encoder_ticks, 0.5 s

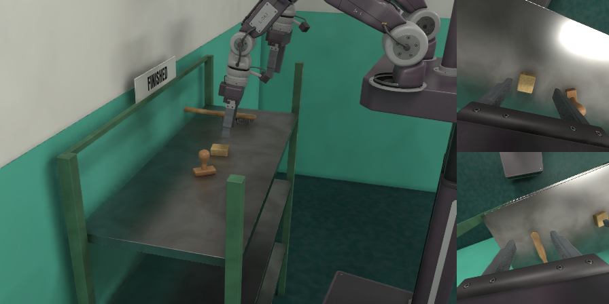R joints -26 38 86 -3 49 24, 484 9 208, 13 2 -99, -7 100 1, 75. L joints 14 51 91 -1 30 5, 510 302 95, 14 4 -99, -30 95 0, 88. Torso joints 829. Camera -58 1478 600, 40 -82 -41, -90 -44 2
1750,2483,3022,2011,2602,2325,75,2206,2625,3083,2035,2389,2100,88,829

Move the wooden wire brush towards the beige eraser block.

1778,2694,2906,1941,2373,2295,75,2241,2488,3200,2044,2415,2058,88,829
